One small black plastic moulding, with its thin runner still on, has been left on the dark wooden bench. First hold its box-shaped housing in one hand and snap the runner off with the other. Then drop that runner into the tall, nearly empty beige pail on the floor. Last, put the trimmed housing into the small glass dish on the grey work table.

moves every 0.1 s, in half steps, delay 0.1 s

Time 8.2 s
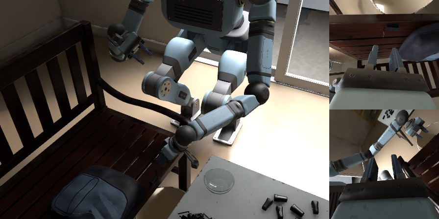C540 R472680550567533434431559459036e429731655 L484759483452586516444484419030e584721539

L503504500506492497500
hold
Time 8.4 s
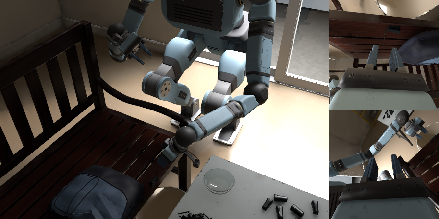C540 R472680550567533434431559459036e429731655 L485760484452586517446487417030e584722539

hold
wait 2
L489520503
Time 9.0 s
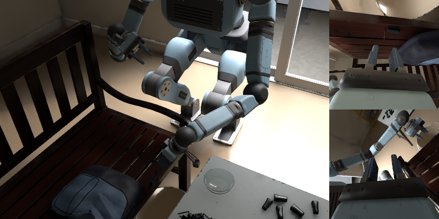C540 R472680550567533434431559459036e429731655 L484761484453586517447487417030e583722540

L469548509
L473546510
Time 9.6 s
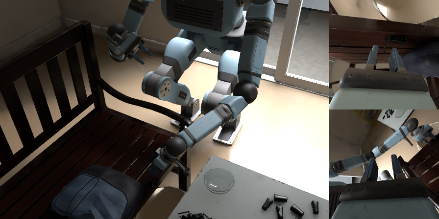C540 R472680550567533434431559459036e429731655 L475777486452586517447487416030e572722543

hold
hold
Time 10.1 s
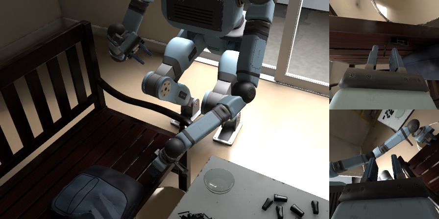C540 R472680550567533434431559459036e429731655 L474778487452586517447487416030e572722543

hold
hold
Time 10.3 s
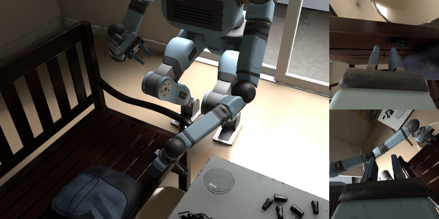C540 R472680550567533434431559459036e429731655 L474778487452586517447487416014e572722543

hold
hold
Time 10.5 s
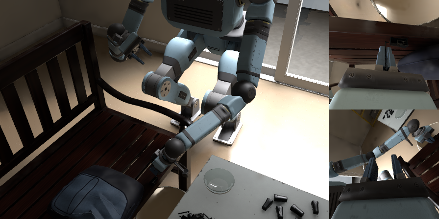C540 R472680550567533434431559459036e429731655 L474778487452586517447487416003e572722543

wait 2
R505506486508502491500 L496476504
R511514472515504484500 L492452506e514496491
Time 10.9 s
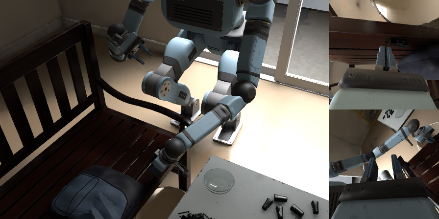C540 R472680550568533434431560459036e429731655 L474777487452586517447487416003e572722543

R515518462519506480500 L489430506499500501500
R515520456524508476500 L487414507499504504500
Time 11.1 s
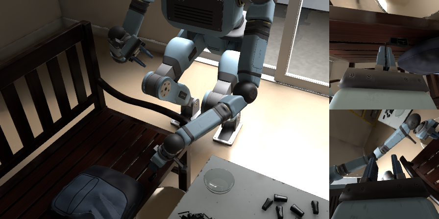C540 R473682546569532435435567465036e431732653 L473771488452586516447487416003e573722542

R519522449526508473500 L497398506493522510500
R522526443529508470500 L510392504483542517500
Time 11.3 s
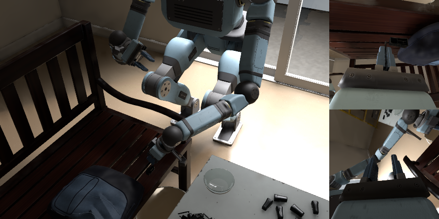C540 R476685539571531436444579476036e436732647 L472757489450585517442482420003e576721540

R524528440532510467500 L523406500475556526500
R524528437536510465500e529494461 L530426495471564533500
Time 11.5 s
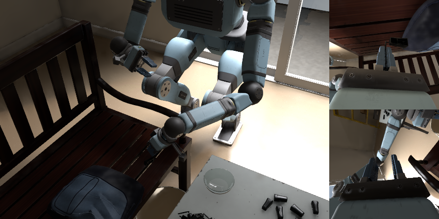C540 R478688532572530438454588488036e441732643 L475746489446582520429469436003e581719537

R523530436536508465500e511486460 L535442492467568537500
R523530436536508465500e498480462 L539454491465566539500
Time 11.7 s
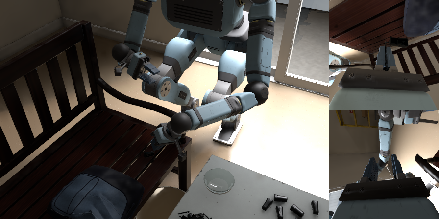C540 R481691527574529439463593499036e442732640 L477741488442578523423456454003e583719536

R523528436536510468500e497478460 L542460491464564540500
R523528439535510470500e494476460 L542464491461562540500
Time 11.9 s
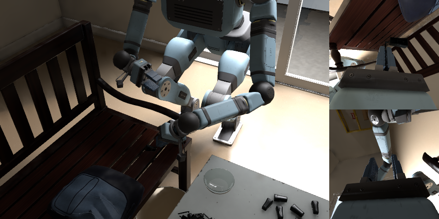C540 R484695518576528441478596517036e442728634 L483735487436571529424436488003e591718534

R522528443533508471500e495476462 L541466492460560542500
R518524447532506473500e506478462 L541468489460558544500
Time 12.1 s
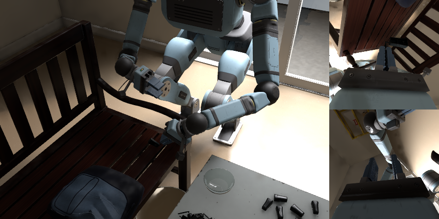C540 R486698512577527443490595530036e442726629 L488731486432566533435425515003e595717534

R518522450529506475500e506478462 L541466489460554544500
R516522454529506478500e499476466 L541466492460550544500
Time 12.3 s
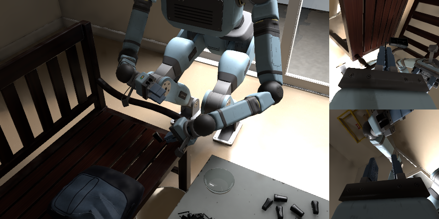C540 R489701506579526444500591541036e443723625 L493727485429559538454420539003e599717533

R514518460527506481500e505480469 L537470494461546543500
R512516464522504483500 L534474491464540540500
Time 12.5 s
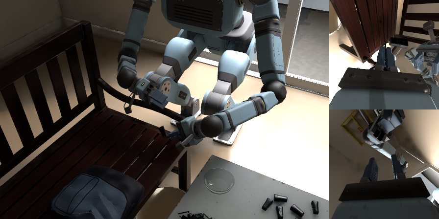C540 R490702502580526445506587549036e443722623 L496724484427554541471420553003e600717533

R511514469520504486500 L528478494469532534500
R509512473515502487500 L524480495474526530500
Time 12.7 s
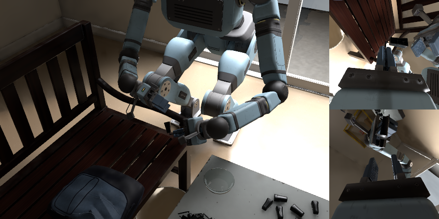C540 R491704498580525446512582556036e445720620 L499722483425549545491426566003e602717533

R504506484510502493500 L521482495478522526500
R501502496 L517488497483516520500
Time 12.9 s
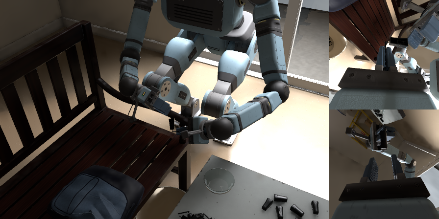C540 R492705496581524447516578560036e447719617 L502720483425545547505432573003e603717534

L510494498492508511500
hold
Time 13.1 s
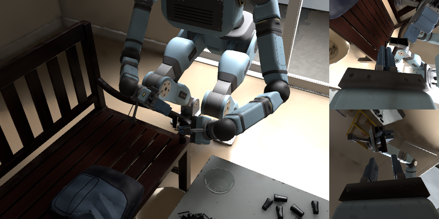C540 R492705496581525447516578561036e447718617 L504718483424543549514437576003e604717534

hold
R500500500
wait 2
